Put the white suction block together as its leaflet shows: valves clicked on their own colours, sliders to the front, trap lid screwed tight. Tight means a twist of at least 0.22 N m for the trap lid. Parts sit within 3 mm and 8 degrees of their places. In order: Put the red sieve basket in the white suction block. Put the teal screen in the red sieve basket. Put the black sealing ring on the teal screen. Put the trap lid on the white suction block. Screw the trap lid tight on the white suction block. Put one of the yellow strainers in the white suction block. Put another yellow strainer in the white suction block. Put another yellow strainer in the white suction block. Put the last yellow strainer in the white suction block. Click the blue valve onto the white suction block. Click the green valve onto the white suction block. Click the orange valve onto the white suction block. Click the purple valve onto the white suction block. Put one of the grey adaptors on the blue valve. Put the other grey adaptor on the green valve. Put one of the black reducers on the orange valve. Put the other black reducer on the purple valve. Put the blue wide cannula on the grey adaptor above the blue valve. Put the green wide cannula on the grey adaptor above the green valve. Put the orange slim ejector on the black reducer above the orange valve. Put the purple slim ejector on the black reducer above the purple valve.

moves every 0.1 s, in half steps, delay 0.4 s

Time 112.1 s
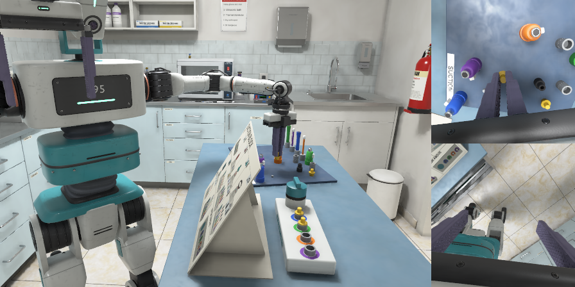C517 R423521399500600500422500438128e360488374 L566600543499600500590501544011e500530577

L542492401
L539492398
L534492398
L527490396
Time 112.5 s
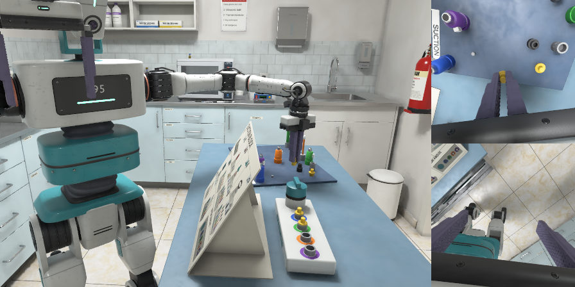C517 R423521399500600500422500438128e360488374 L578598522499600500590501545011e514527562

L520490395e529488413
L510492393
L503490391
L491492394
